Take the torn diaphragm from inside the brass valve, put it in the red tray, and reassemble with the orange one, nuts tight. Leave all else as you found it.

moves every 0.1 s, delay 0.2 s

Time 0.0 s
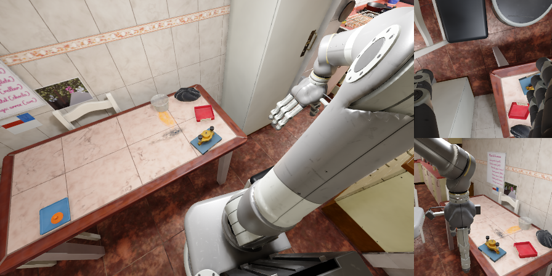C555 R597633371500600500404500473152t500408676i530590678m500590678r470590678e558528287

hold
B500500503
B500500511
B500500523
R499500500 B500500534
B500500544
R499500501 B500500552
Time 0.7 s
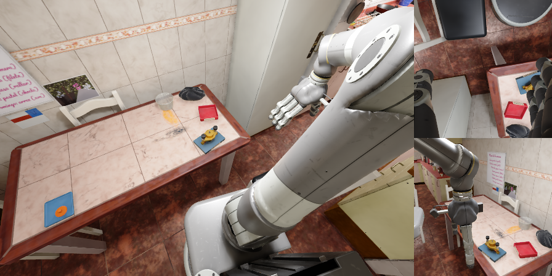C555 R597633371500600500404500473152t500408676i530590678m500590678r470590678e559528287

B500500560
B500500566
R499499500 B500500571
B500500574
B500500576
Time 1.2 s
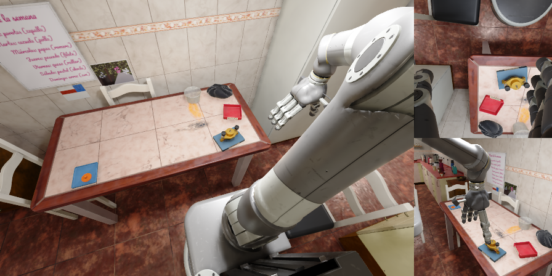C555 R597633371500600500404500473152t500408676i530590678m500590678r470590678e559528287

B500500576
B500500575
B500500572
B500500566
B500500560
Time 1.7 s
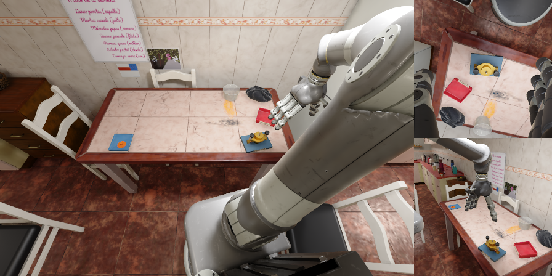C555 R597633371500600500404500473152t500408676i530590678m500590678r470590678e559528287

B500500552
B500500543
R501500499 B500500533
B500500523
B500500512
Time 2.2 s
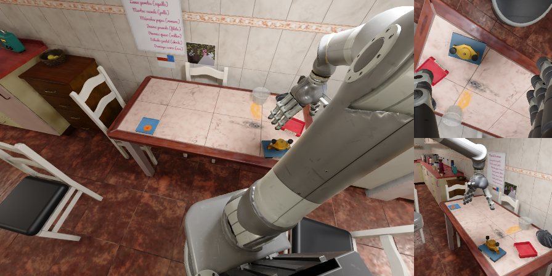C555 R597633371500600500404500473152t500408676i530590678m500590678r470590678e559528287

R501500500 B503500500
B510500485
B520499469
R500501501 B531499455
R501501501 B539498445
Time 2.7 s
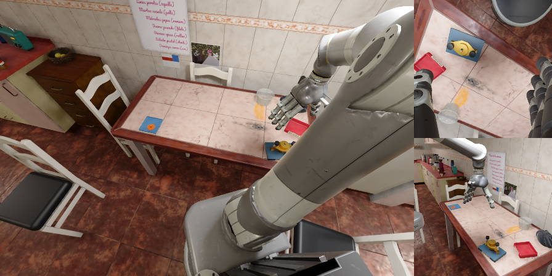C555 R597633371500600500404500473152t500408676i530590678m500590678r470590678e558528287

B544497436
B546497432
B547497433
R500500500 B545497437
B539498444
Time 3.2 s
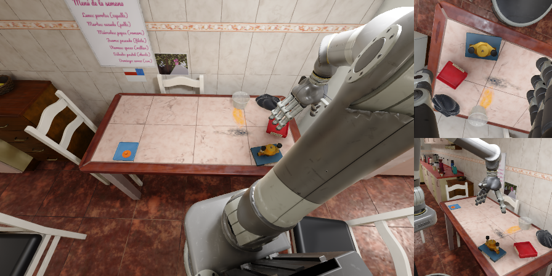C555 R598633371500600500404500473152t500408676i530590678m500590678r470590678e558528285

B531498455
B522499467
B512499483
R498499500
hold
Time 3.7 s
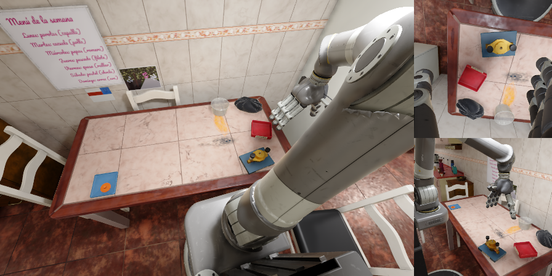C555 R598633370500600500404500473152t500408676i530590678m500590678r470590678e559528286

hold
hold
hold
hold
B500500500
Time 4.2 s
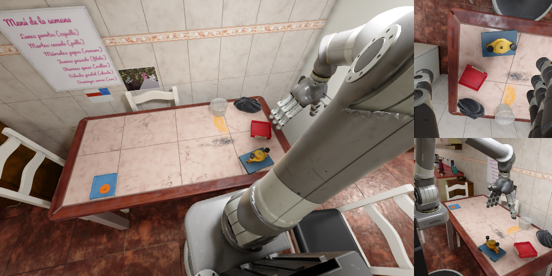C555 R597633371500600500404500473152t500408676i530590678m500590678r470590678e558528287

Ri500506497r500506497
Ri500517492r500517492
Ri500522488r500522488
Ri500522487r500522487
Ri500518488r500518488
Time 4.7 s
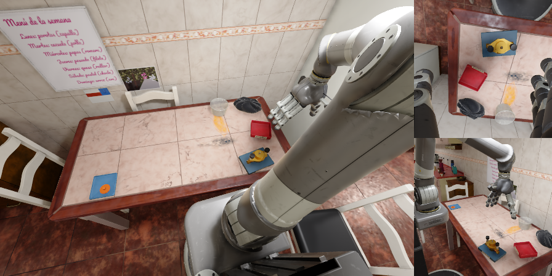C555 R597633371500600500404500473152t500408676i530600674m500590678r470600674e558528287

Ri500514489r500514489
hold
hold
R497505499500502500500t500504500m500496500
R494511498500505500500t500512500m500488500
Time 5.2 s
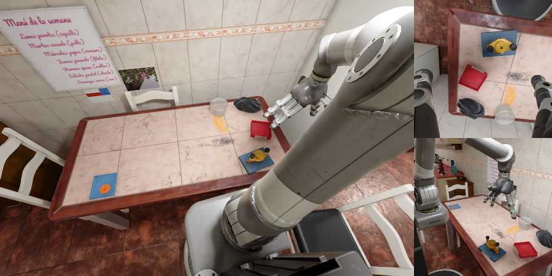C555 R597633371500600500404500473152t500407676i530624658m500590678r470624658e558528287

R489518497500509500500
R486524496500513500500t500510499m500490499
R483530495500515500500t500508499m500490499
R481532495500516500500t500508500m500496500
R480533494500516500500t500507500m500495500
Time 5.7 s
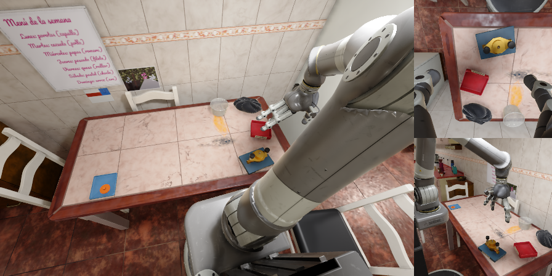C555 R592643369500600500401500490133t500420676i530625657m500576678r470625657e558528288

R480533494501516500500t500500501i500499501m500492501r500499501
R482531495501515500500t500510503i500495505m500473501r500495505
R484526496500513500500t500501500i500501500m500499500r500501500
R489519497500510500500t500504500i500501500m500498500r500501500
R493513498500506500500t500499498i500502498m500514499r500502498
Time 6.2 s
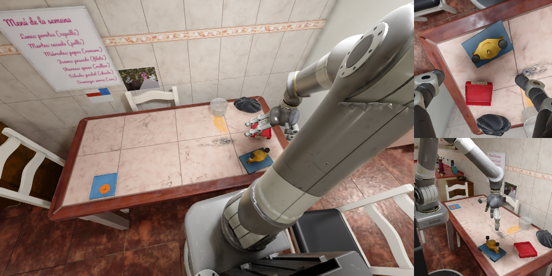C555 R581661366500600500402500520106t500428678i530623659m500558679r470623659e559529292

R496506498500503500500m500508499
hold
hold
hold
R500501500500503500500t500507500m500496500
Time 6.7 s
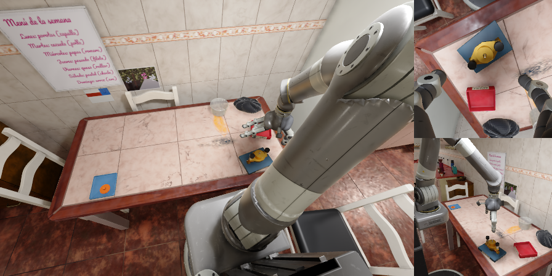C555 R578665365500600500404500529117t500429676i530624657m500569678r470624657e560530295

R499503500500507500500t500515500m500488500
R497505499500511500500m500488500
R495506499500515500500t500508500m500488500
R495507499500517500500t500503500m500488500
R495508499500518500500t500502500m500488500
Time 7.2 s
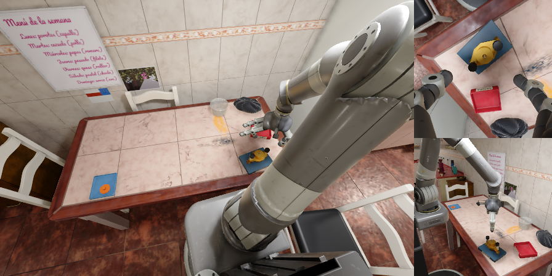C555 R578667365500600500409500541095t500441676i530624657m500559678r470624657e560530295

R495509498501519500500t500505500m500488500
R495508498500519500500t500508500m500488500
R496507499500519500500t500509500m500488500
R496508499500519500500t500511500m500488500
R495509498500518500500t500511500m500488500
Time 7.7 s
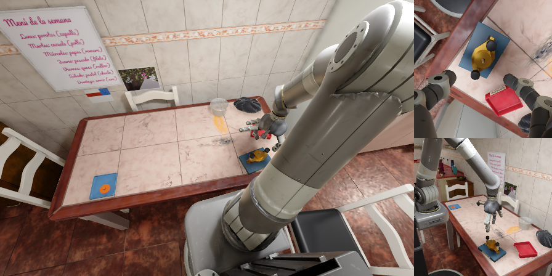C555 R575671365500600500430500571073t500446676i530624657m500542678r470624657e559531298

R495508498500518500500t500512500m500495500
R495508499500519500500t500512500m500495500e501501504
R495508499501519500500t500512500m500497500e501502504
R495508498500518500500t500503499m500494499
R495507498500518500500t500513496i500495504m500478493r500495504
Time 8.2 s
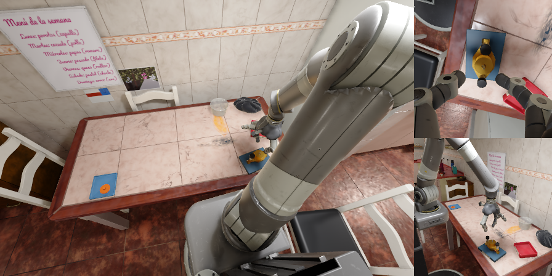C555 R572676364500600500460500592045t500461676i530624657m500530678r470624657e559532301

R495508499500519500500t500503500i500500499m500498500r500500499
R496508499500519500500t500513497i500497503m500487495r500497503
R495508499500518500500t500500501i500503498m500511503r500503498
R495508498500518500500
R495508499501519500500
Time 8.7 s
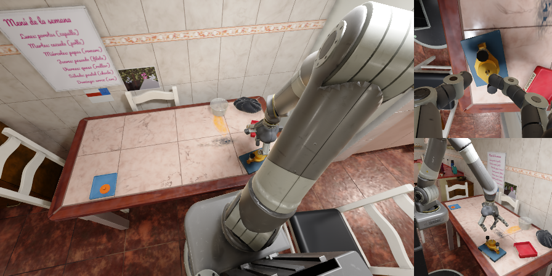C555 R570681363500600500496500600021t500473674i530623658m500517675r470623658e558533305

R495508499500519500500t500498501
R496509498500518500500m500502501
R496510498500516500500
R497514499500510500500
R499517500500504500500
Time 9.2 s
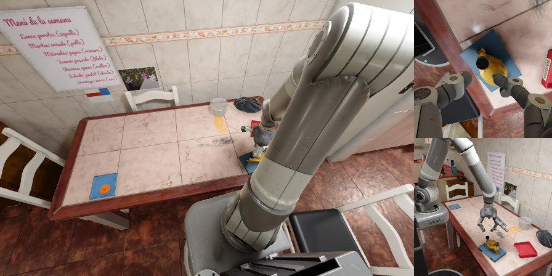C555 R567686362500600500532500595034t500470676i530625657m500527678r470625657e556534309

R500511500
R500503500
hold
hold
R500506501
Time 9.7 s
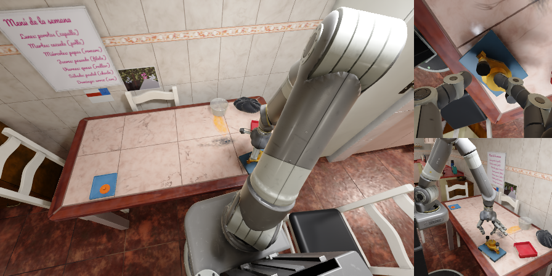C555 R567691362500600500538500593034t500470676i530625657m500528678r470625657e557536314

R500512501
R500514501
R500514501
R499513500
R499511500t500504500m500495500
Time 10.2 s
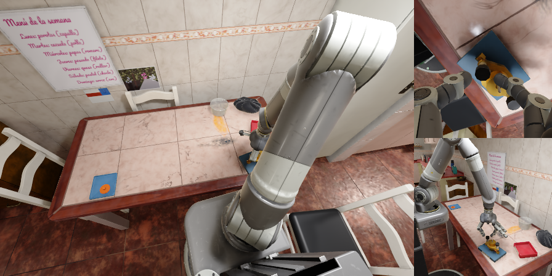C555 R567696362500600499538501593034t500470676i530625657m500528678r470625657e558539317

R500506500
Rt500504500m500494500
R500500499500501500500t500504501m500494500
Rt500504500m500494500
Rt500501500m500498499
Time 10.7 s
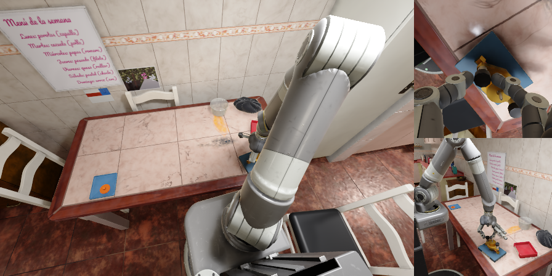C555 R566700362500600500538500593026t500473676i530625657m500523678r470625657e559541321

Rt500512495i500498502m500479491r500498502
Rt500524489i500495505m500462480r500495505
Rt500533483i500491508m500451469r500491508
R500499500500496500500t500532484i500491507m500452470r500491507
R500499500500479500500i500492506m500452470r500492506
R500499500500461500500i500492506r500492506
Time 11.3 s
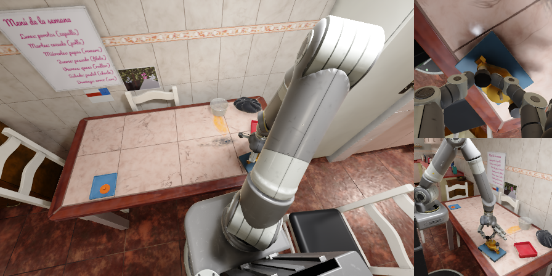C555 R566700362500600500538500592020t500476675i530620661m500520678r470620661e559541321

R500499500500452500500i500492505r500492505e517502493
R500499500500448500500i500492505r500492505
R500499500500447500500
R500499500500447500500i500494503r500494503
R500499500500449500500i500494503r500494503
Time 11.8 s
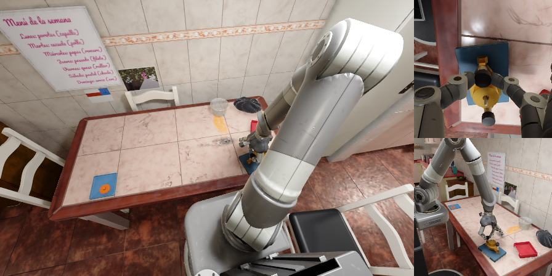C555 R566700362500600500468500595020t500477675i530607670m500520677r470607670e566542319

R501499500500455500500
R501499500500474500500i500494503r500495503
R501499500500492500500t500524489i500497502m500461480r500497502
R500499500500500500500t500508497i500501500m500486495r500500499
R501499500500506500500t500499500i500503498m500501500r500503498
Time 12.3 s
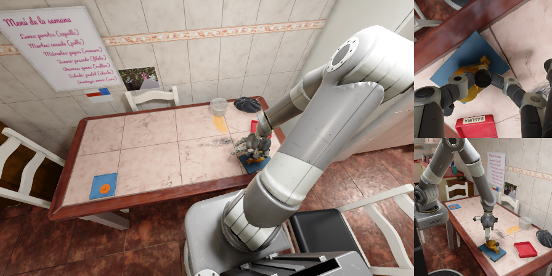C555 R566700362500600500408500539020t500477675i530600674m500520677r470600674e574544316

R501499500500524500500t500498500m500502500r500503498
R500500500499541499500t500497500m500502500
R500500500499548499500t500497500m500502500
R500500500500546500500t500497500e488497504
R500500500500529500500
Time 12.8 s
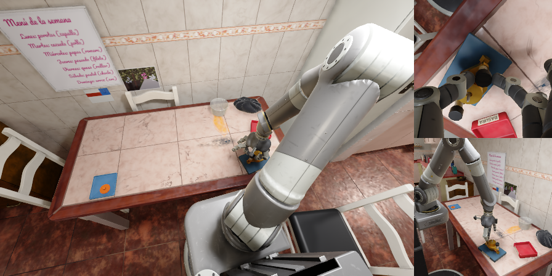C555 R566700362500600500425500567026t500475675i530601673m500524678r470601673e570543317

Rt500499500i500508496m500502500r500508496
Ri500516491r500515491
Rt500499501i500518488r500516489
R499500500i500514490m500501500r500514490
R496500504i500509492r500511492
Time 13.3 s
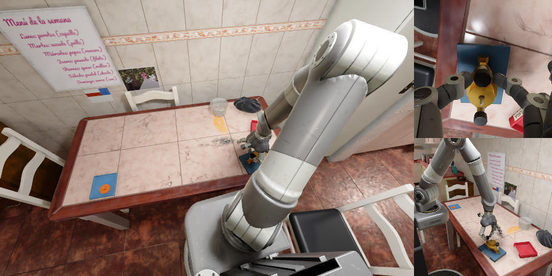C555 R567700362500600500462501593031t500472675i530608670m500526678r470608670e567542319

R494500509i500506495r500507494
R500500510r500503497
R507500511r500502498
R510500512t500505499r500505496
R508501510t500507499
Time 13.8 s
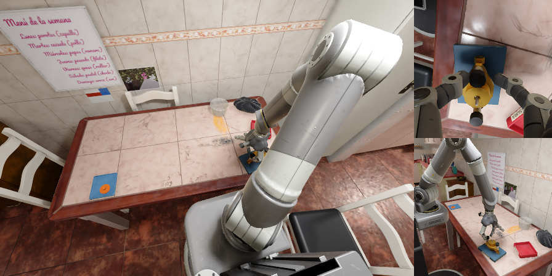C555 R566700365500600499462501592037t500466677i530624657m500527678r470621660e566543320

R508501493t500508498r500503497
R509500476
R503499478501500500500t500503499
R494499490t500499500
R489500495
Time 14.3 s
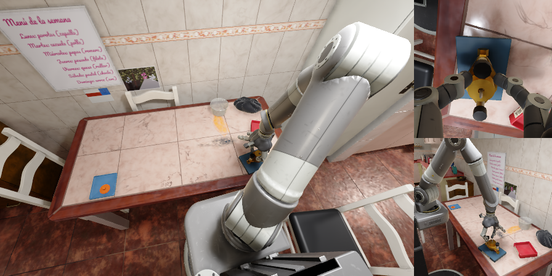C555 R571700362500600499462501592032t500472676i530624657m500527678r470624657e569543318

R487500493m500496499
R489500490m500494499
R491501489m500492498
R494501489m500490498
R495501493m500489497
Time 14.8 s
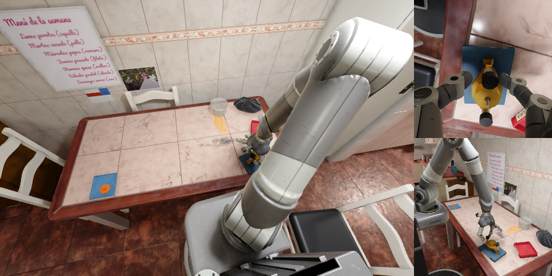C555 R566700359500600500462500592039t500471675i530624657m500534679r470625657e565541317

R490500512m500488497
R485500530m500489497
R492500525m500498500
R504500507m500504501
R513499501m500505502
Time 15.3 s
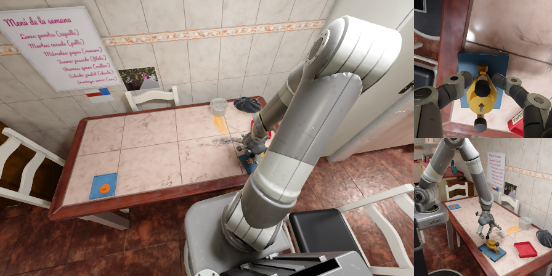C555 R561700363500600500462500592028t500471675i530624657m500523676r470625657e563541320

R516500504t500501500m500504501
R514500508
R512500510t500504499
R511501512t500507499
R509501509t500508499
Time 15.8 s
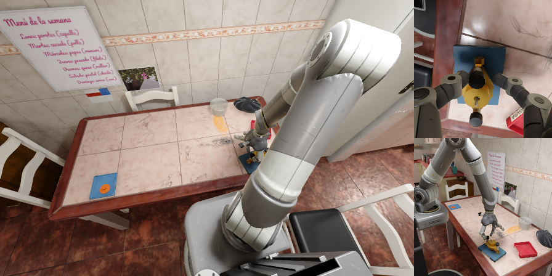C555 R565700365500600499462501593038t500466677i530624657m500527678r470625657e566543320

R509500493t500509499
R509500476t500508498
R503500478t500503499
R494500489t500499500i500500499
R489500494t500497501
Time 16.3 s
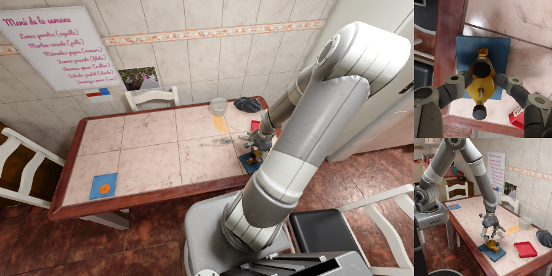C555 R571700363500600500462500592031t500472676i530624657m500527678r470625657e568543318

R488500495i500501499
R492501501m500494499e501501503
R496501508t500499500m500493499
R499501508m500493499
Rm500497500
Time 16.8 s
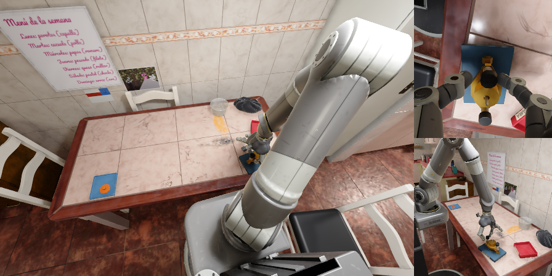C555 R567700360500600500462500592036t500471676i530625656m500531679r470625657e567541318

R500499500m500501500
hold
R500500501
R496500504
R495499507
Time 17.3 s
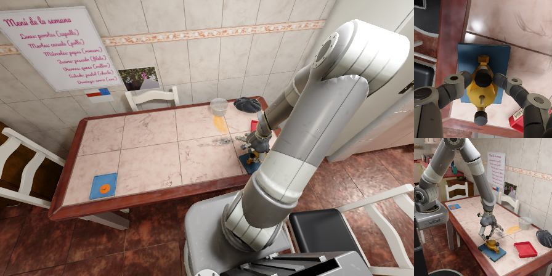C555 R567700362500600500462500592032t500471676i530625657m500526678r470625657e567542318

R501499508
R508500509
R510500511
R508500509t500505499
R509500494
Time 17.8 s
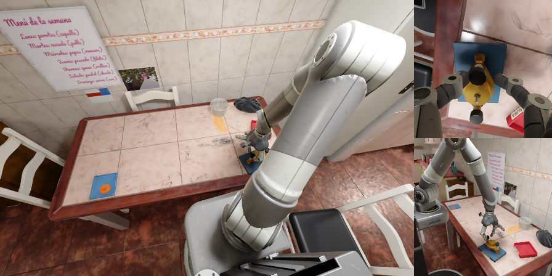C555 R567700365500600500462500592037t500467677i530625657m500527678r470625657e567543320

R509500478t500505499
R502499480t500502499
R493500492t500499500
R488500496t500499500
R487500495
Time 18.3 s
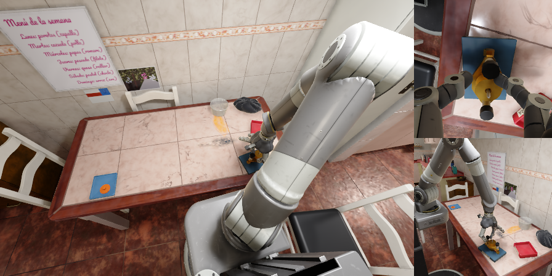C555 R571700361500600500462500592033t500472676i530625657m500528678r470625657e569542317

R492500500m500495499
R497500507
R500501507m500494499
R500500503m500498500
Rm500501500
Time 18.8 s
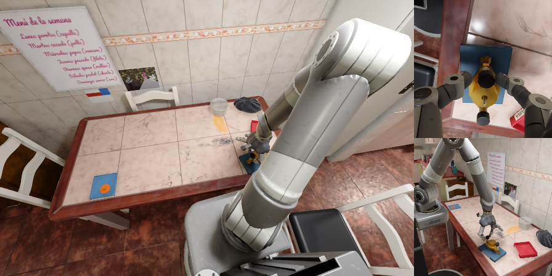C555 R567700361500600500462500592033t500471676i530625657m500528678r470625657e566542318

hold
R500500500500503500500
R500500500500522500500
R500500500500541500500
R500500501500549500500
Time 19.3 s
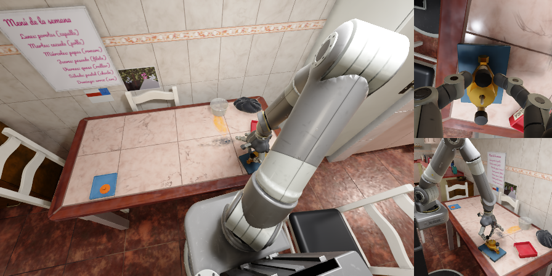C555 R566700362500600500463500593033t500471676i530625657m500527678r470625657e566542318

R500500501500547500500t500503500m500496500
R500500500500529500500t500504500m500495500
R500500499500510500500t500504500
R500500499t500504500m500495500
R500500500500496500500t500499500m500495500
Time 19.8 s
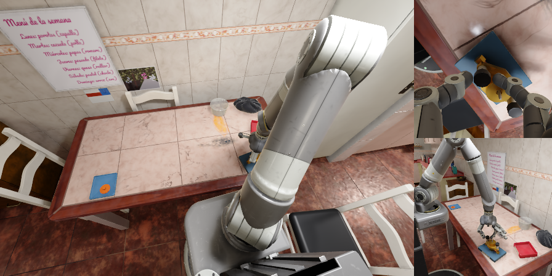C555 R567700362500600500538500593029t500473676i530625657m500525678r470625657e560541321

R500500500500478500500t500502499i500499501m500495498r500499501
R500500500500459500500t500509497i500495504m500487495r500494505
R500500499500449500500t500516495i500493506m500479491r500493506
R500499499500447500500t500516494i500493506m500477490r500492506
R500498500500447500500t500515495i500492506m500476490r500492506e520503491
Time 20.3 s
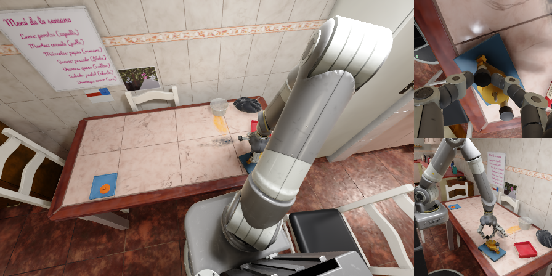C555 R567700362500600500507500600024t500474675i530624658m500521678r470623658e562541320

R500498500500447500500i500492506r500492506
R500498500500448500500i500492506r500492505
R500498499500453500500i500492505r500492505
R500498499500471500500i500492505r500492505
Ri500493504r500492505
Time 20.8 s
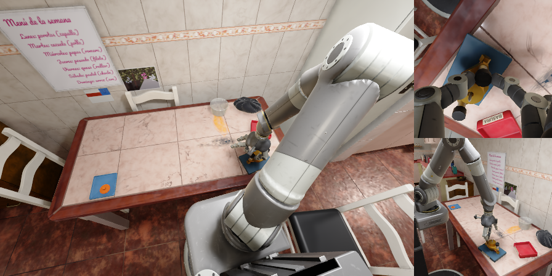C555 R566700362500600500418500557021t500476675i530612667m500521678r470611667e572543316

Ri500492504r500492505
Rr500492504
Rt500511496i500496502m500481493r500496502
R500499499t500504499i500502499m500493498r500502499
R500500499500506500500t500499500i500505498m500501500r500505497
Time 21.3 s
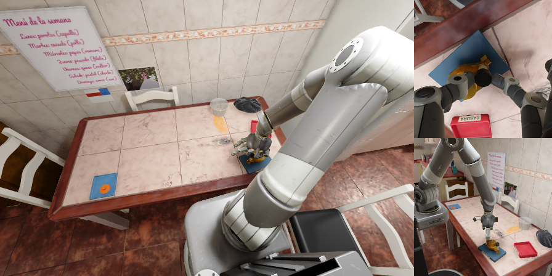C555 R566700362500600500406500534021t500477675i530601674m500521678r470599674e574544315

R500500500500523500500t500498500m500502500
R500500500500541500500t500497500m500503500
R500500500500550500500t500496500
R500500500500553500500m500502500
R500500500500554500500i500507495m500502500r500508495
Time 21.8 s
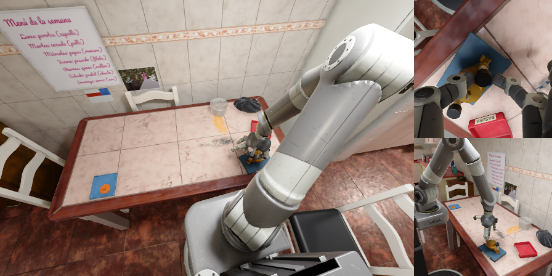C555 R567700362500600500423500563027t500474676i530605672m500524678r470602672e571543316

R500500500500553500500i500512492r500515491
R500500500500551500500t500499500i500513491r500517489
R500500500500546500500t500504500i500515489m500495500r500516488
R500500500500528500500r500509492
R500500500500510500500m500495500
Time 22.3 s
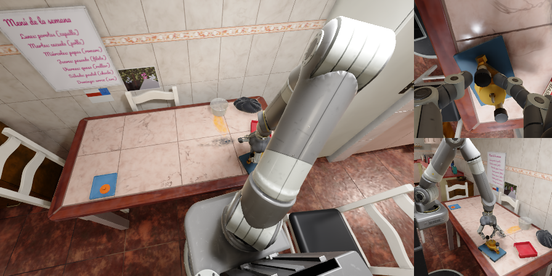C555 R567700362500600500515500599032t500471676i530615665m500527678r470616665e561541320

Rt500499500m500495500
R500500500500496500500t500502500m500496499r500501500e504500498
R499499500500478500500t500509497i500498501m500487495r500496503e510501496
R500499499500458500500t500515495i500494505m500479491r500493506
R500499499500449500500t500517494i500491507m500476490r500493506
